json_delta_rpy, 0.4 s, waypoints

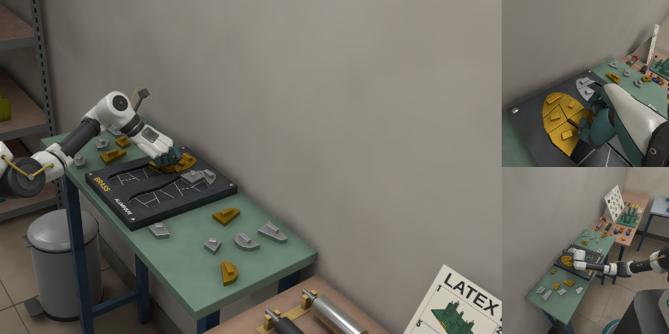R 493 -525 48, 34 -8 -94, -10 -99 5, 7, tips 18 31 107, 18 61 108, 7 45 63, -10 42 56, -22 42 51. Base. Camera -680 -1198 829, 81 29 -50, 37 -92 7

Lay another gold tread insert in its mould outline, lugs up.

{"arm": {"position": {"x": 3.8, "y": -0.2, "z": -7.3}, "rotation": {"roll": 0.0, "pitch": 5.0, "yaw": 0.7}, "grip": 0.00, "thumb": {"thumb_x": 0.2, "thumb_y": 6.5, "thumb_z": -3.9}, "index": {"index_x": 1.4, "index_y": -9.0, "index_z": -4.6}, "middle": {"middle_x": 0.0, "middle_y": 0.1, "middle_z": 0.0}, "ring": {"ring_x": -0.2, "ring_y": 0.2, "ring_z": -0.1}, "little": {"little_x": 0.4, "little_y": 0.0, "little_z": -0.2}}, "base": {"forward": -0.1, "left": -0.2, "turn_left": 0.0}}
